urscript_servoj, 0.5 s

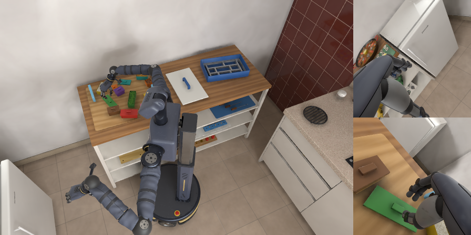R joints 74 72 -79 77 114 -58 -51, 558 -438 86, 1 0 -100, 68 73 0, 28, tips 15 25 124, 24 68 126, 6 68 125, -10 41 66, -21 39 59. L joints 94 97 -74 127 -102 78 -140, 418 414 242, 0 0 -100, -99 -15 0, 96, tips 15 12 123, 21 -106 124, 4 -106 125, -13 -107 122, -28 -104 102. Torso joints 702. Base. Camera -132 838 1572, 7 -60 -79, -99 -12 1
servoj([1.2913, 1.2552, -1.3870, 1.3501, 1.9983, -1.0126, -0.8974]) # right
rq_move(181) # right
set_thumb([0.015, 0.025, 0.124]) # right
set_index([0.024, 0.068, 0.126]) # right
set_middle([0.006, 0.068, 0.125]) # right
set_ring([-0.010, 0.041, 0.066]) # right
set_little([-0.021, 0.039, 0.059]) # right
servoj([1.6410, 1.6868, -1.2884, 2.2226, -1.7775, 1.3547, -2.4409]) # left
rq_move(0) # left
set_thumb([0.015, 0.012, 0.123]) # left
set_index([0.021, -0.106, 0.124]) # left
set_middle([0.004, -0.106, 0.125]) # left
set_ring([-0.013, -0.107, 0.122]) # left
set_little([-0.028, -0.104, 0.102]) # left
set_torso([0.702])
set_base([0.000, 0.000, 0.0000])

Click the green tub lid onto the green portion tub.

servoj([1.2179, 1.2326, -1.4045, 1.3189, 2.0259, -0.9353, -0.9603]) # right
set_thumb([0.015, 0.026, 0.124]) # right
set_middle([0.006, 0.068, 0.126]) # right
set_base([0.000, 0.000, 0.0004])
